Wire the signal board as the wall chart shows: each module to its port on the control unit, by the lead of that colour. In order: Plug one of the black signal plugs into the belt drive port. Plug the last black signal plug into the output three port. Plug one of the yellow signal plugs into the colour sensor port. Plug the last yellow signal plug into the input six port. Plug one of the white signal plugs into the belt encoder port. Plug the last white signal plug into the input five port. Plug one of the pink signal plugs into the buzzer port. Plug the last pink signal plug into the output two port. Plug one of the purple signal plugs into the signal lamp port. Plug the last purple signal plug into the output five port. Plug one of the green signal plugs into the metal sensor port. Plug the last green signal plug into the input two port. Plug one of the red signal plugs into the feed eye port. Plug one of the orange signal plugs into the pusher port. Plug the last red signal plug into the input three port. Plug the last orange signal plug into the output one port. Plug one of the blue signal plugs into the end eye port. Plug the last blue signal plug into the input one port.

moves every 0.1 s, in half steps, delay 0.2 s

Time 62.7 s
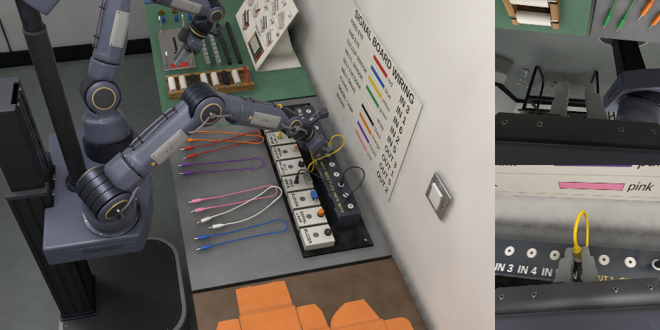C547 R578805553565571527538500407011e480722506 L449779627445583488521500402022e420691604

R500508498
R501512496
R499514496
hold
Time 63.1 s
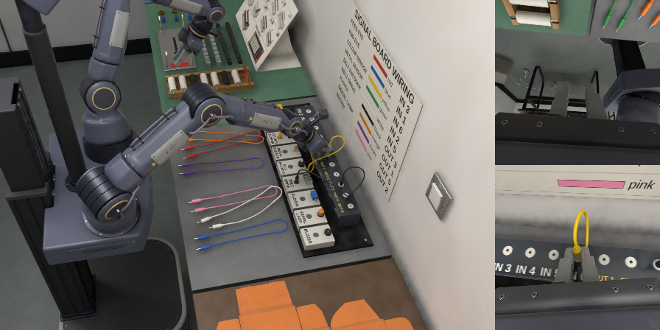C547 R578807553565571527538500408011e480723506 L449779627445583488521500402022e420691604

R498506498
hold
hold
R499510496
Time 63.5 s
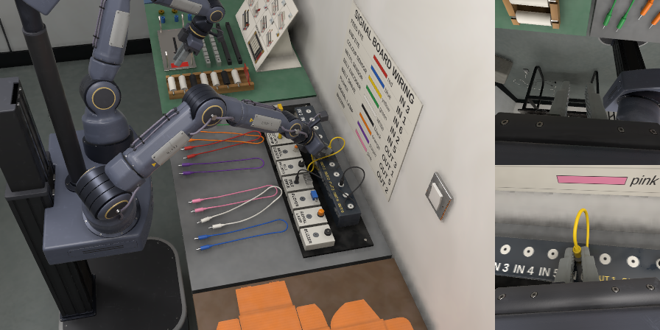C547 R578808553565571527538500408011e481724507 L449779627445583488521500402022e420691604

R499518496
R499522496
R499522496
hold
hold
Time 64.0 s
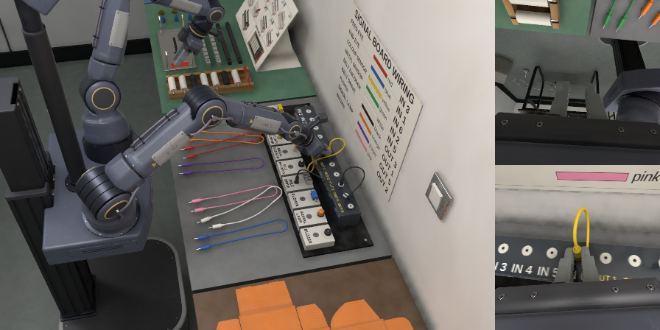C547 R578810553565571527538500408011e481725507 L449779627445583488521500402022e420691604

R499504496
R499498496
R499496496
hold
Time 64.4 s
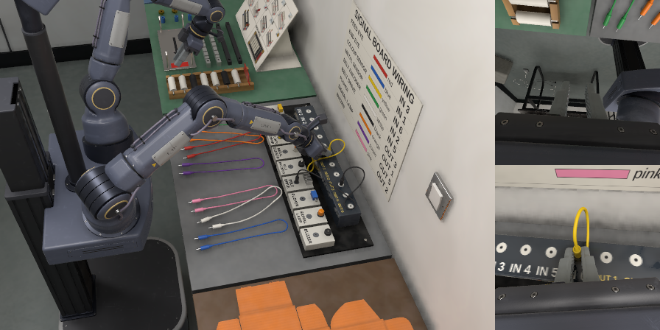C547 R578811553565571527538500408011e481726507 L449779627445583488521500402022e420692604

L497498497
hold
R499496496500500498514
R499496496500500498512
hold
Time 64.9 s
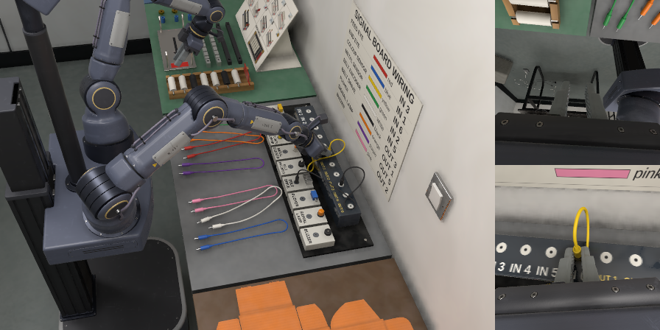C547 R578811553565571527538500408011e481725507 L449779627445583488521500402022e420691604

hold
hold
R498496500
R496494499500500502500
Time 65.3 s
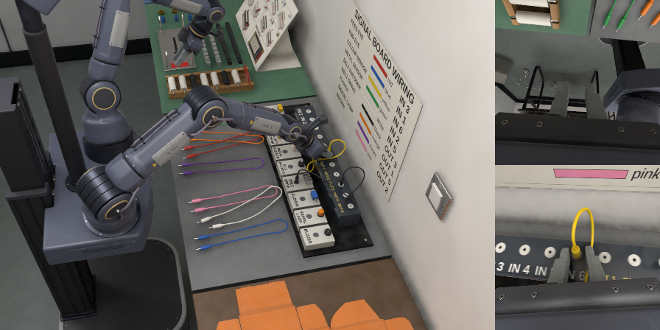C547 R578811552565571527538500408023e481725507 L449779627445583488521500402022e420691604

R485486493496500507500
R470474485493500515500
R450464477489498524500
R433460467485498532500
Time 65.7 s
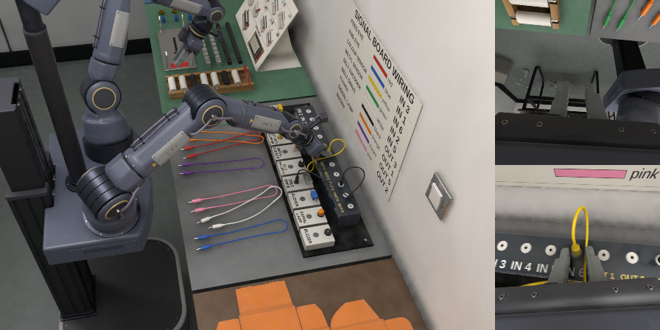C547 R576809552563574526538500408023e481724506 L449779627445583488521500402022e420691604

R425464459485498534500
R419472456484498535500
R420480454484498537500e482470480
R422488455482498535500e486478487
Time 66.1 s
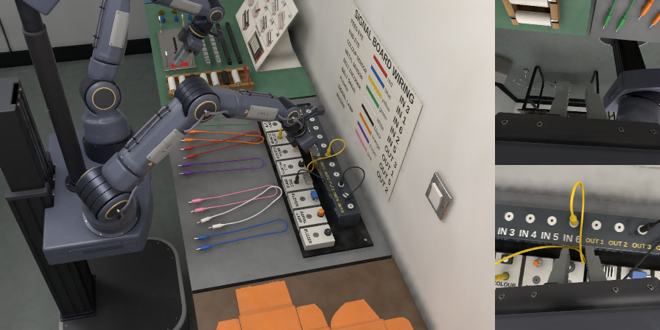C547 R562801545544588518540499408023e477713500 L449779627445583488521500402022e420691604

R420494452482498535500e491482486
R420498452484500535500
R418504452484500537500
R419506450484498537500
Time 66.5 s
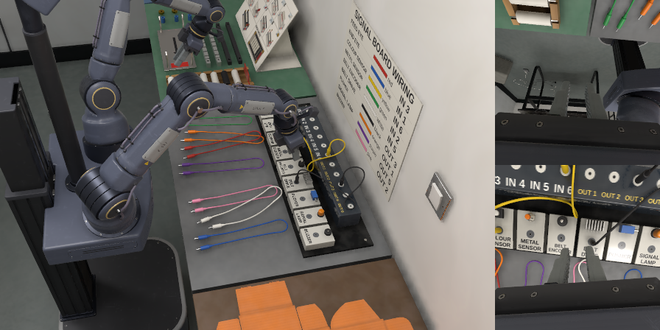C547 R544799534517598506541498409023e473706495 L449779627445583488521500402022e420692604

R421510450484498537500
R423512451484498535500
R425516451482498535500
R425518451482498535500
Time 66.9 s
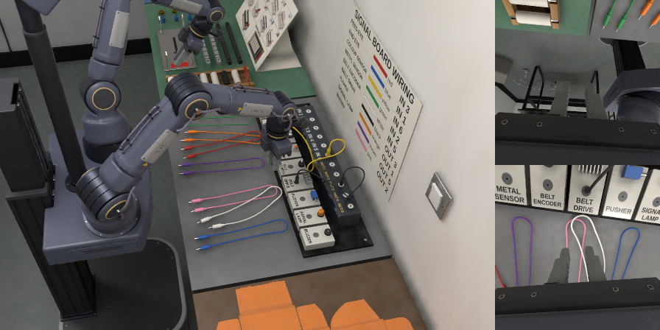C547 R529801525494600495543498410023e473705493 L449779627445583488521500402022e420692604

R426522453484498535500
R426524453484500535500
R428524454484500535500
R428528454484498535500
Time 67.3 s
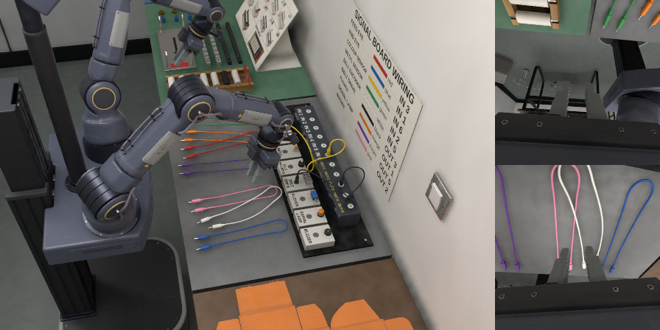C547 R513805516469594483545499410023e475706492 L449779627445583488521500402022e420692604

R430532456484498535500
R434536457483498533500
R446532466486498528500
R464522478492500519500
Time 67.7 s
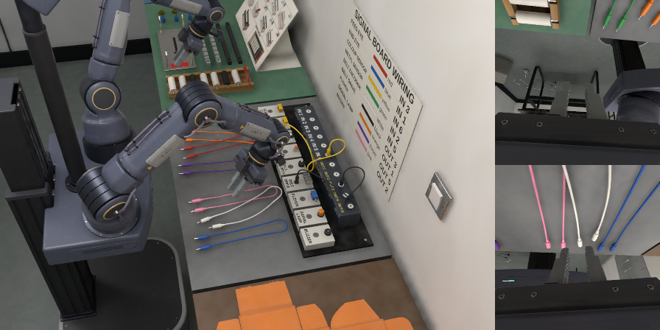C547 R498812506446580472546499411023e479711493 L449779627445583488521500402022e420692604

R480512488496500509500
hold
hold
hold
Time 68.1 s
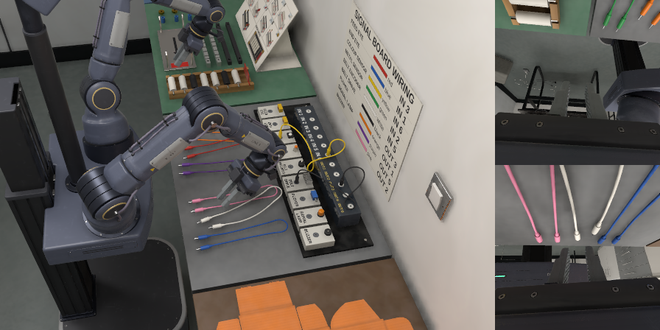C547 R492816502438571467546500411023e482716494 L449779627445583488521500402022e420692604

R482506490
R463516480500498502500
R451532471
R445546470502498500500
R460546477502498500500
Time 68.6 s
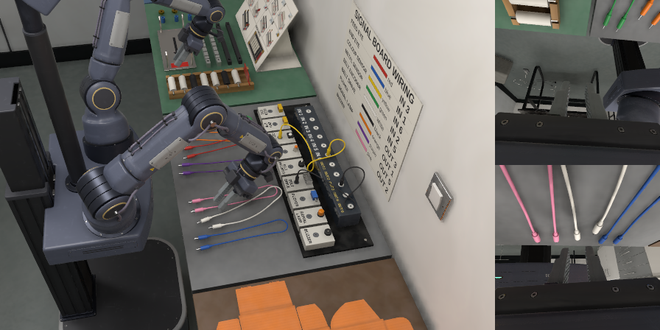C547 R487818500437570466547500412023e482715494 L449779627445583488521500402022e420692604

R478540487
R491526494
R497514497
R498506500
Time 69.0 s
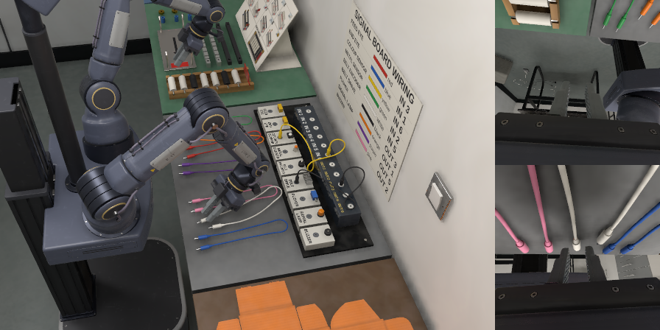C547 R480827496438570466548501412023e483718494 L449779627445583488521500402022e420692604

hold
hold
R498498498500500500478
hold
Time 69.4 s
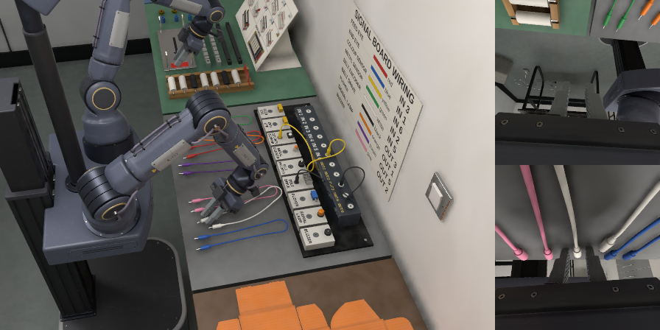C547 R479829496437570466548501412023e484719495 L449779627445583488521500402022e420692604

hold
hold
hold
hold
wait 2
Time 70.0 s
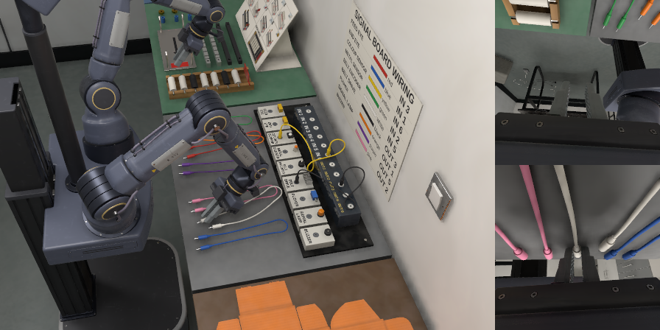C547 R479829496437570466548500412011e484719495 L449779627445583488521500402022e420692604

R504484501504498493500e486478499
R509466504509498486500e472454490
R518446510515498477500
R527436516518496471500
R538436524519496469500
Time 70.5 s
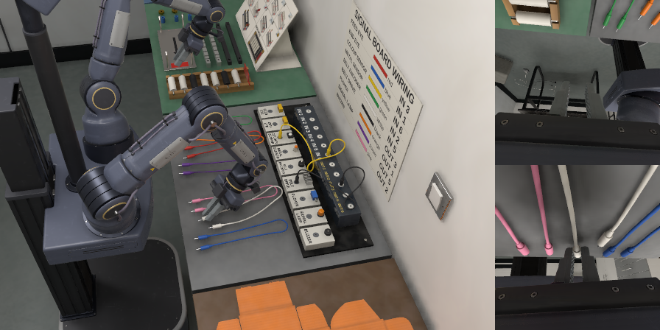C547 R480826496442575468549501413011e481714494 L449779627445583488521500402022e420692604

R541446529518496471500
R547450537521494470500
R549458539520492472500
R554464542521492470500
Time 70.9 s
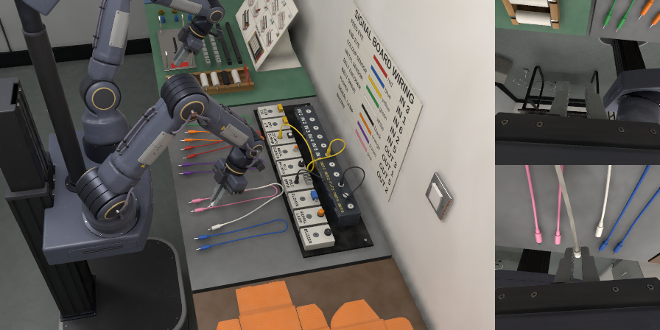C547 R488813502460589478551502414011e470700486 L449779627445583488521500402022e420692604

R557468547521492470500
R559472547523492470500
R561476548523492470500
R560480546523494470500
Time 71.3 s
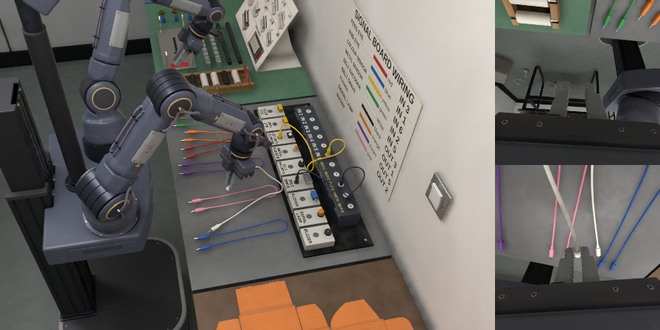C547 R500805511482598491557503418011e464694482 L449779627445583488521500402022e420692604

R557486547522494472500
R559490547522494472500
R563494548523494470500
R565498549523496470500
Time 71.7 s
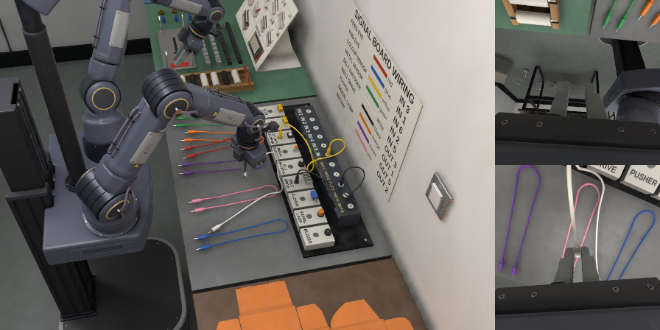C547 R513801522503600507562503422011e463693480 L449779627445583488521500402022e420692604

R567502549525498469500
R565508549525502469500
R564514546523504470500
R562522544523504470500
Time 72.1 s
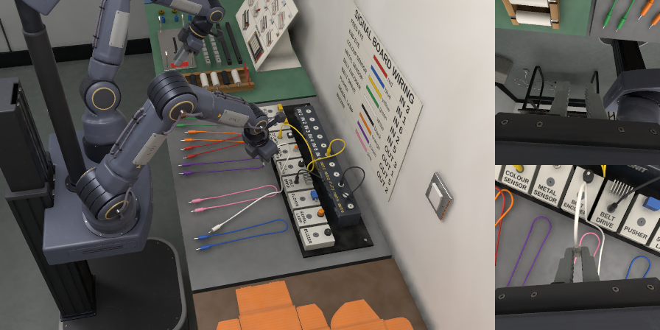C547 R527801533524594524565503424011e466695481 L449779627445583488521500402022e420692604

R558528537522506472500
R549536529520508474500
R539538521516508475500
R524532511512506482500
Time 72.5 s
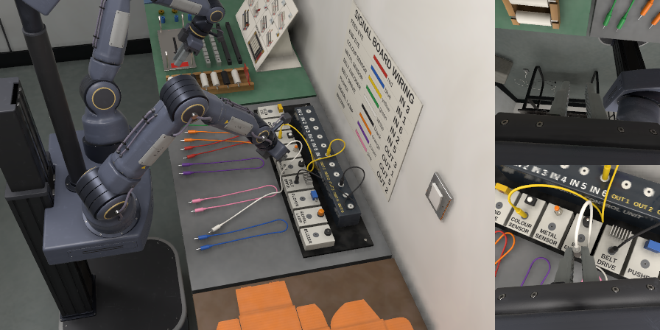C547 R541805542544582537563502422011e472701486 L449779627445583488521500402022e420692604

R511522504508504490500
R504510499
hold
hold
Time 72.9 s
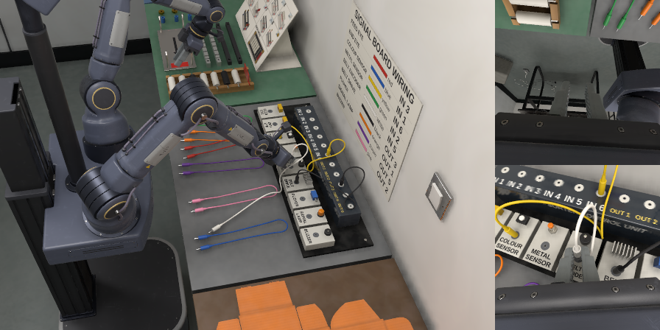C547 R547812546556571542560501420011e476708492 L449779627445583488521500402022e420692604

hold
R498508500
R498518500
R498520500
R498516500500500498500
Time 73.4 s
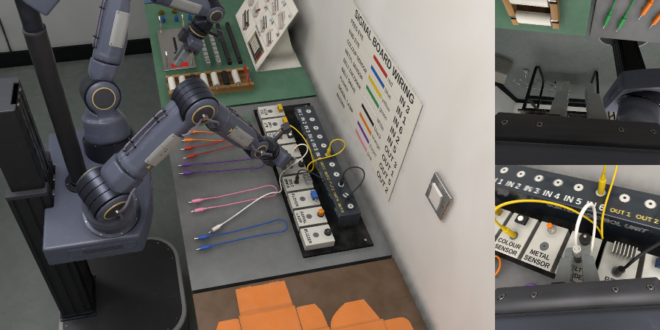C547 R548813546556571542560501420011e477709492 L449779627445583488521500402022e420692604

R498508498
hold
hold
hold
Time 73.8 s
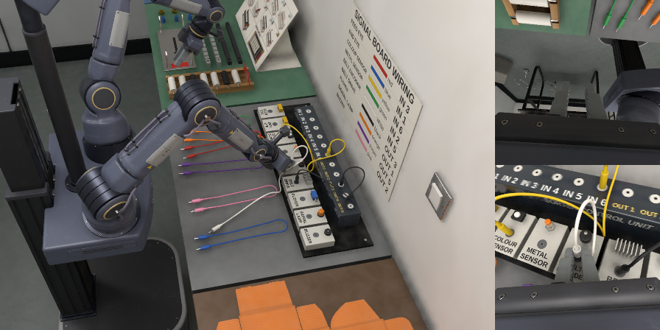C547 R547816546557570542560500420011e478711494 L449779627445583488521500402022e420692604

R498510500
R498518500
R500522500
R498522498
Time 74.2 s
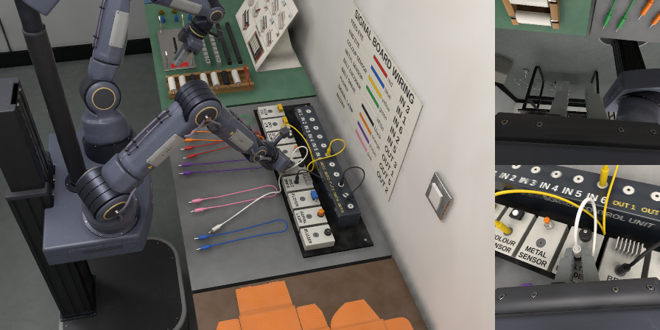C547 R547817546557570542560500420011e478711494 L449779627445583488521500402022e420692604

hold
R498512498
R498504498
R498498498
